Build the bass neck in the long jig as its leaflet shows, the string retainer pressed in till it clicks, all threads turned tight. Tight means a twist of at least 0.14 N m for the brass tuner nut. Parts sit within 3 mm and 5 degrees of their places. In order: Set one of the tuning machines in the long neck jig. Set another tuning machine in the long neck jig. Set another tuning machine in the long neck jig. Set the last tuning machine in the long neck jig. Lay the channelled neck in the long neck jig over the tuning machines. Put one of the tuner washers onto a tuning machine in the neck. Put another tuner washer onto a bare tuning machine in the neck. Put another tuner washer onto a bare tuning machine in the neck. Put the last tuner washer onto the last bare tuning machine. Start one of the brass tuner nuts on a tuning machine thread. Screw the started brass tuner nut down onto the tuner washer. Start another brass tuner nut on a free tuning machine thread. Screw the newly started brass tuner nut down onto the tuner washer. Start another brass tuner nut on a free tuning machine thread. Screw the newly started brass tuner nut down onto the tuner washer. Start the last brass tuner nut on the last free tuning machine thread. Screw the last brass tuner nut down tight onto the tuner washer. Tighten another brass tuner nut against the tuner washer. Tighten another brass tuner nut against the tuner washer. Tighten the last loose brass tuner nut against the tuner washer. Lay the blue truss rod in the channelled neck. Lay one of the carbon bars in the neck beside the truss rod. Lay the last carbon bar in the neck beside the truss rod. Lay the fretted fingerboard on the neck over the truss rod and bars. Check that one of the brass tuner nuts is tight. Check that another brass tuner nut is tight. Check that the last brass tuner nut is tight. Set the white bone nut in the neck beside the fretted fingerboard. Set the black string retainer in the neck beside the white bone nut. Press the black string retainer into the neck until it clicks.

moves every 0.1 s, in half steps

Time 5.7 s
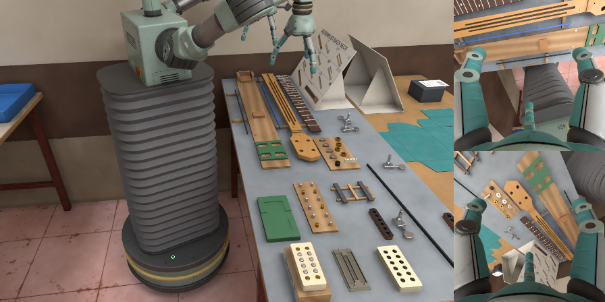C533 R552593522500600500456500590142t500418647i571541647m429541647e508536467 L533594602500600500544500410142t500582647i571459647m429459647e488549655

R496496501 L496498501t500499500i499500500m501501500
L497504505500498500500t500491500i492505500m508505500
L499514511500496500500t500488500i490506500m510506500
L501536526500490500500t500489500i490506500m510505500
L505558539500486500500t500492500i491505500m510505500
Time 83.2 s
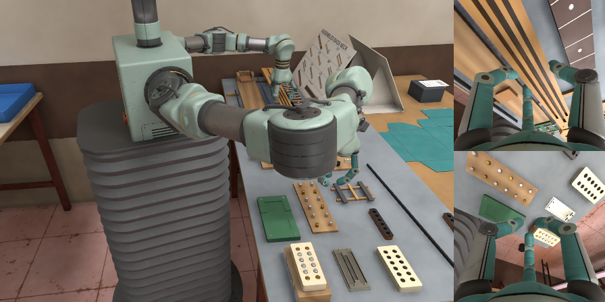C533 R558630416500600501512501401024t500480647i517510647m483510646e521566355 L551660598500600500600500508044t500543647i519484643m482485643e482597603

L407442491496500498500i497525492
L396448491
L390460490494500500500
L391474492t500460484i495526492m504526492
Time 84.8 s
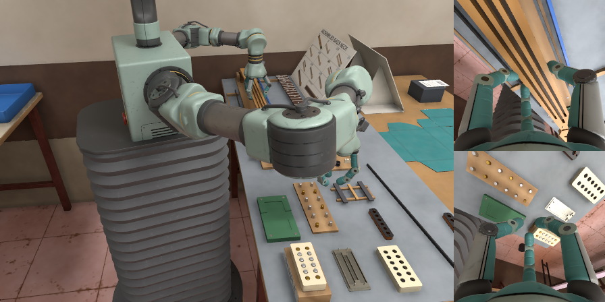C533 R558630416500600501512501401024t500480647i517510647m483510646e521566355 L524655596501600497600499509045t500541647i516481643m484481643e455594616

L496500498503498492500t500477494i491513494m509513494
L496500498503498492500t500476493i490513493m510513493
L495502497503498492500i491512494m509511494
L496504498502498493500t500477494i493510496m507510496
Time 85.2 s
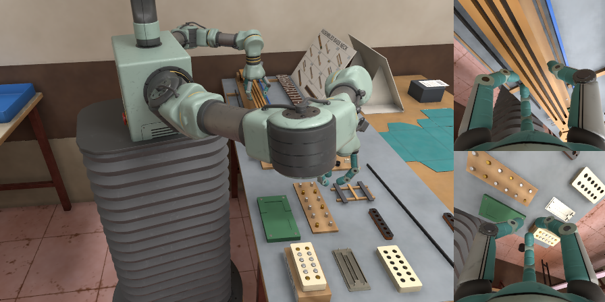C533 R558630416500600501512501401024t500480647i517510647m483510646e521566355 L524656596505600498599495510042t500541647i514481642m486481642e453595616

L497510497
L499516498500498497500i497512497m502513497
L499518498t500480494i499512498m501512498
L499518498502500499500t500481495i500511499m499511499
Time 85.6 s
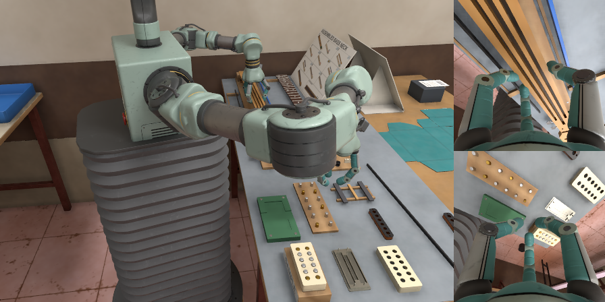C533 R558630416500600501512501401024t500480647i517510647m483510646e521566355 L524659596507600499599493511043t500540647i515481643m486481642e452597616

L499516498503500500500t500482495i501510499m499510499
L497516497
L499516498503500500500t500483495m499510499
L497516500503500500500
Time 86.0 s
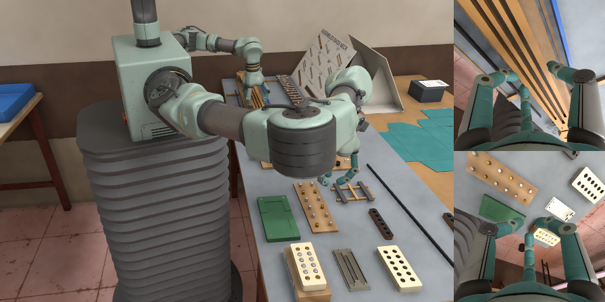C533 R558630416500600501512501401024t500480647i517510647m483510646e521566355 L524663596507600500599493510044t500540647i516481643m485481643e453598616

L497516500504500499500
L496514498
L497514497t500480495i498510498m501511498
L497514497503500500500t500485496i498508498m502508498
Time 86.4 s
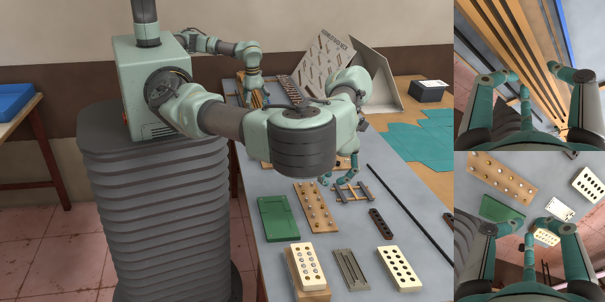C533 R558630416500600501512501401024t500480647i517510647m483510646e521566355 L524667596507600502599493510044t500540647i515481643m485481643e453600616

L499510498t500495499i500503500m500503500
Lt500501500i501499501m499499501
Lt500502500i503498501m497499501
Lt500503500i504498501m496498501
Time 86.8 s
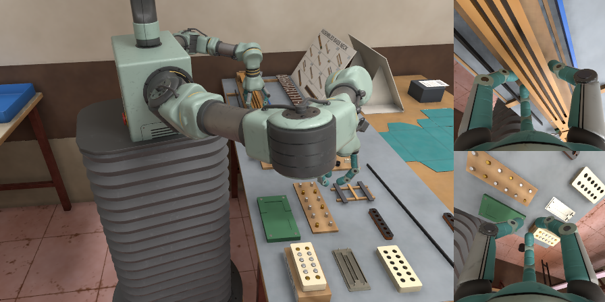C533 R558630416500600501512501401024t500480647i517510647m483510646e521566355 L524668596507600503599493510048t500543647i516479643m484479643e453601615

Lt500503500i505498500m495498500
Lt500510499i519495502m480494502
Lt500507500i520496503m480496503
Lt500502499i517498502m483498502
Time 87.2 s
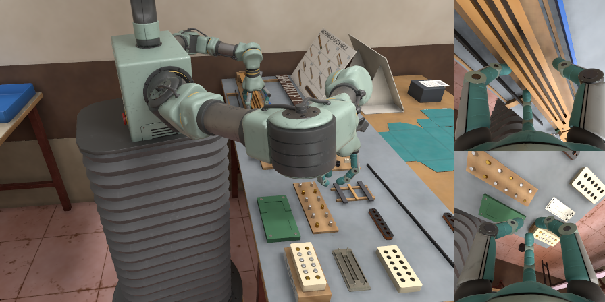C533 R558630416500600501512501401024t500480647i517510647m483510646e521566355 L524668596507600503599493510075t500551647i534475646m466475646e453601615

Lt500497500i509500501m491500501
hold
Li503500500m497500500
hold
Lm499500500
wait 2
Rt500497501i503502501m497502501
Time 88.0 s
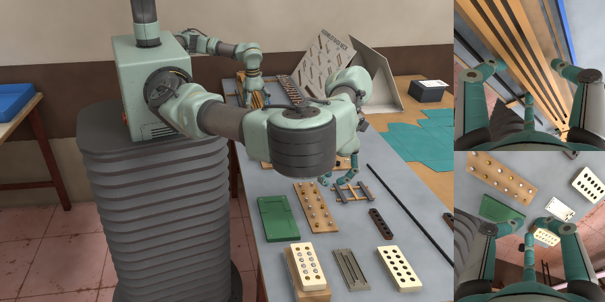C533 R558630416500600501512501401024t500480647i517510647m483510646e521566355 L524668596507600503599493510080t500548647i542476646m459476646e453601615

Rt500482505i515509505m485509505
Rt500464505i534520505m466520505
Rt500449500i545526500m455526500
Rt500459496i538522495m462522495
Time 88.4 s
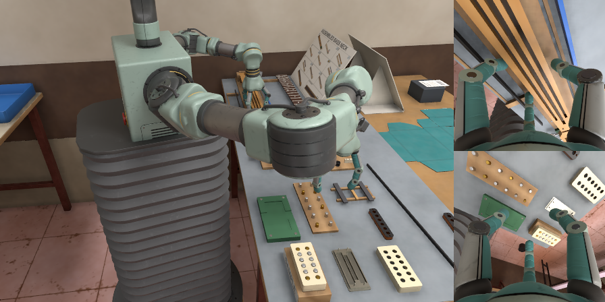C533 R558630416500600501512501401097t500443652i549528653m451528652e521566355 L524668596507600503599493510080t500548647i542476646m459476646e453601615

Rt500475494
hold
hold
Rt500499500
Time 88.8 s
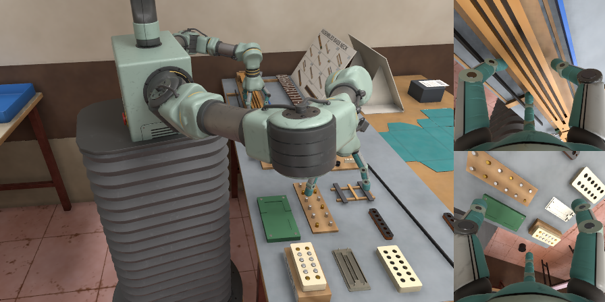C533 R558630416500600501512501401142t500419646i570541647m430541647e521566355 L524668596507600503599493510080t500548647i542476646m459476646e453601615

hold
R501498502500502500500t500510501i495497500m506497500 L497494500
R508500509500504500500t500513500i490494500m510494500 L497482500
R521504521500510500500m510494500 L497468500
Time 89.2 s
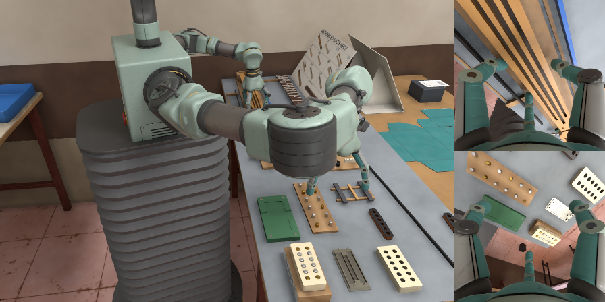C533 R558630416500600501511501401132t500427647i565537647m436537647e522566356 L524667596507600503599493510080t500548647i542476646m459476646e453600616

R540510539500520500500t500507499i492495499m509495499 L494452500
R560518556500528500500t500505500i491495500m509495500 L485434498
R579526574500538500500t500505500i491495500m510494500 L462414496497498503500
R592532587500542500500t500506500i490495500m510494500 L440394492497496505500
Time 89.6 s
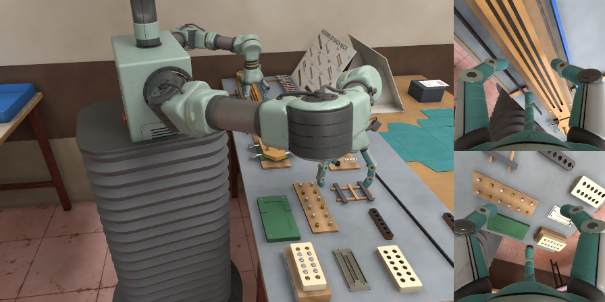C533 R567633425499600501496500400109t500435647i554531647m447530647e531564365 L522657596507600503599493510080t500548647i542476646m459476646e451596617

R599534594499546498500t500507500i491495500m510494500 L417380488497496505500
R600536596499548498500t500508500i491494500m510494500 L406378487497496505500
R599538594500548497500t500508500i490494500m510494497 L405388486497496505500
R594542588502544499500t500508500i490494496m510494493 L414410488495496507500
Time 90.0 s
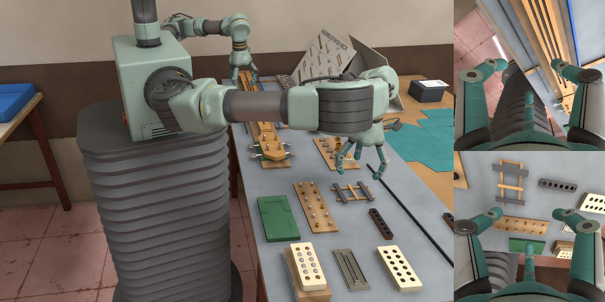C533 R585640441499600500469499405084t500445647i542524647m460523646e545566385 L508638594504600501599496513080t500548647i542476646m459476646e440586619

R582542577502538499500t500508500i490494492m511494489 L434442489497496505500
R567540561502532499500t500508500i489494487m511494489 L457468493497498505500
R544532541500522497500t500511494i490495490m510494493 L478488496
R524524521500512497500t500512490i491495494m509495497
